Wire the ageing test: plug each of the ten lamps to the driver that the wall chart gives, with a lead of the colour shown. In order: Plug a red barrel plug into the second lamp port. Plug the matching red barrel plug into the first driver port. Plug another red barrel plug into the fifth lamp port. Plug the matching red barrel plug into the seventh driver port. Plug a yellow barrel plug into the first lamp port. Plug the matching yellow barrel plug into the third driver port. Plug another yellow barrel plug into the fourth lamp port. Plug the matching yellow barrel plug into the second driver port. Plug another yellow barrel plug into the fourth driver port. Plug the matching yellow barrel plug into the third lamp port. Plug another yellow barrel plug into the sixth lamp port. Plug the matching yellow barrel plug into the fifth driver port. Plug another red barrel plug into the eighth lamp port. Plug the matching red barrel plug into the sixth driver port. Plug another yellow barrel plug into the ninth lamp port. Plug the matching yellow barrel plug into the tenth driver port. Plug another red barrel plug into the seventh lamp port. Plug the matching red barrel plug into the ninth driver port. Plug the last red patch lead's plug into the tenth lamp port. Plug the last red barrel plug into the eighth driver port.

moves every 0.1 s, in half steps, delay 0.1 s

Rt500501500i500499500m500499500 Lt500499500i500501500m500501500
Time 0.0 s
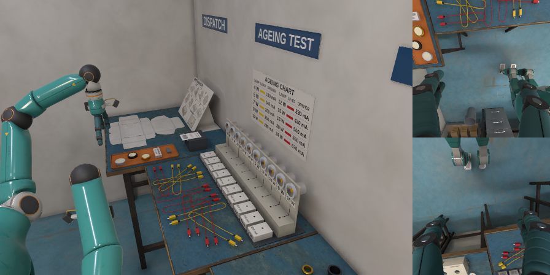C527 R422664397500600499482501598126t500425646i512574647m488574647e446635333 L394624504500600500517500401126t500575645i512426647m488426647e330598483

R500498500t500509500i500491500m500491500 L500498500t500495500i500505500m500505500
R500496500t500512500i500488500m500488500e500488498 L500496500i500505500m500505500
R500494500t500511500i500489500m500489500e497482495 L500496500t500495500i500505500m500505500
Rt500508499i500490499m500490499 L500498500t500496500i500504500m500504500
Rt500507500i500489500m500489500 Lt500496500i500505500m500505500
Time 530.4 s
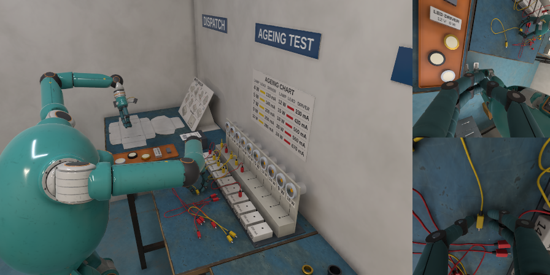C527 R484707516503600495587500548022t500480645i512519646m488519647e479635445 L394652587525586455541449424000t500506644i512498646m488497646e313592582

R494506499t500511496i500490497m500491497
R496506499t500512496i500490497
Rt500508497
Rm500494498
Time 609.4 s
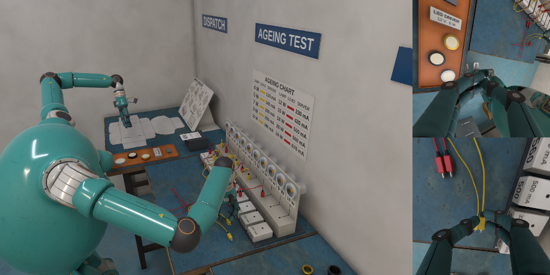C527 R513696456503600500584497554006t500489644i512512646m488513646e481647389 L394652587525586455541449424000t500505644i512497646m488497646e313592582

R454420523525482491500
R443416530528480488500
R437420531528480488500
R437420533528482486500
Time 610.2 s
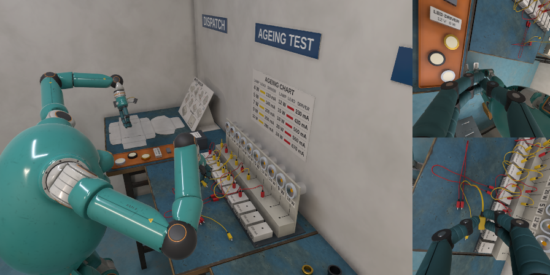C527 R491663469517591539564460565006t500489644i512512646m488513646e479638377 L394652587525586455541449425000t500505644i512497646m488497646e313592582

R463404518527482482500
R470400514527484480500
R476398511526484478500
R481396508526484478500t500508497m500492498
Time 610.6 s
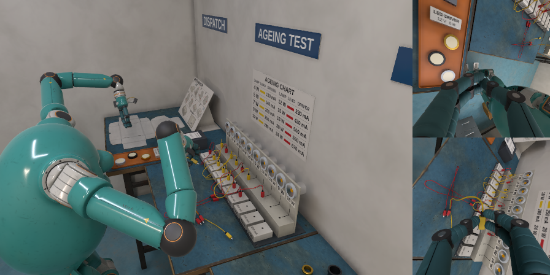C527 R483641474522578559549439562006t500489644i512512646m488513646e479633375 L394652587525586455541449424000t500505644i512497646m488497646e313592582

R487394507526486478500
R491396504526488476500
R492394502526488476500
R494394499526488476500e505490507
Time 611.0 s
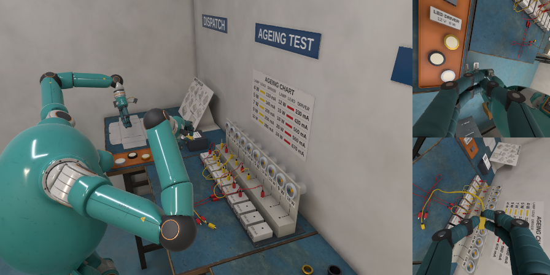C527 R480618476527560575531421552006t500489644i512512646m488512646e479628374 L394652587525586455541449424000t500505644i512497646m488497646e313592582

R496394501527488474500
R500396500526490475500
R500394498526492475500
R500394498525494473500
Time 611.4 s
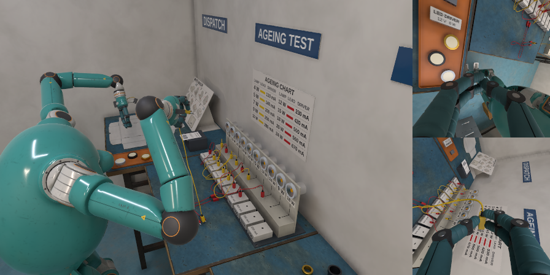C527 R480591476529537588509407536006t500489644i512512646m488512646e481625376 L394652587525586455541449424000t500505644i512497646m488497646e313592582

R500396498525494473500
R502402498524496477500
R500412498519496482500e511478522
R500428500514498487500
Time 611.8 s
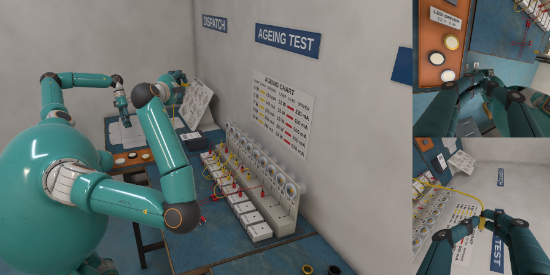C527 R480569476531515594490402519006t500489644i512512646m488512646e482619379 L394652587525586455541449424000t500505644i512497646m488497646e313592582

R500442500509500492500
R500454500
R500466500
R500478500
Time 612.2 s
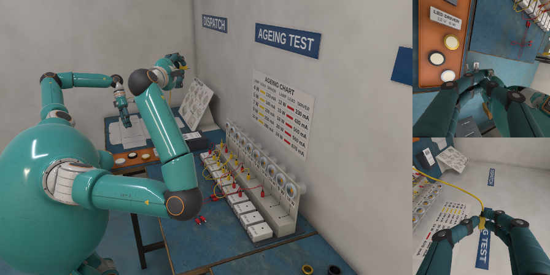C527 R480557476531509595485402514006t500489644i512512646m488512646e484613383 L394652587525586455541449424000t500505644i512497646m488497646e313592582

R500486500
hold
hold
hold
